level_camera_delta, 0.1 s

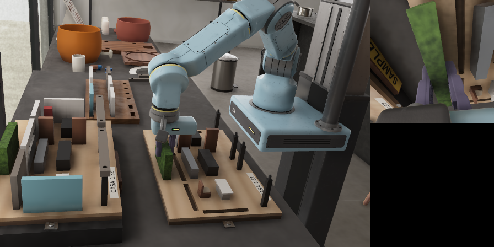R -12 443 844, 0 100 1, 98 0 22, 18. Base. Camera 508, 4 40 92, 99 -11 0

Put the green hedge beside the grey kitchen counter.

R500504500500500500494 B500500500
